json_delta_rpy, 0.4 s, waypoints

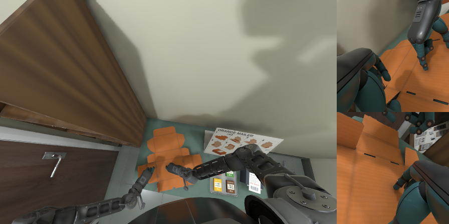R 116 -23 837, 2 0 -100, 49 87 1, 53, tips 15 0 124, 15 93 126, 6 43 74, -10 40 66. L 129 132 899, 18 -18 -97, -70 67 -25, 24, tips 16 -20 107, 16 -74 108, 6 -44 75, -10 -40 66. Base. Head -12 69. Camera 215 -12 1810, 35 -8 -93, -21 -98 0

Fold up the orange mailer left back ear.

{"right": {"position": {"x": 1.0, "y": -0.5, "z": -10.3}, "rotation": {"roll": -0.3, "pitch": -0.2, "yaw": -0.4}, "grip": 0.12, "thumb": {"thumb_x": 1.6, "thumb_y": 29.9, "thumb_z": -1.0}, "index": {"index_x": 1.4, "index_y": -26.8, "index_z": -0.5}, "middle": {"middle_x": 0.0, "middle_y": 0.0, "middle_z": -3.0}, "ring": {"ring_x": 0.0, "ring_y": 0.0, "ring_z": -4.1}}, "left": {"position": {"x": 79.2, "y": 20.0, "z": -23.9}, "rotation": {"roll": 1.5, "pitch": 1.3, "yaw": 0.0}, "thumb": {"thumb_x": 0.5, "thumb_y": -0.3, "thumb_z": 0.0}, "index": {"index_x": 0.4, "index_y": -0.6, "index_z": 0.2}, "middle": {"middle_x": 0.0, "middle_y": 0.3, "middle_z": 0.3}, "ring": {"ring_x": 0.0, "ring_y": 0.0, "ring_z": 0.1}}}
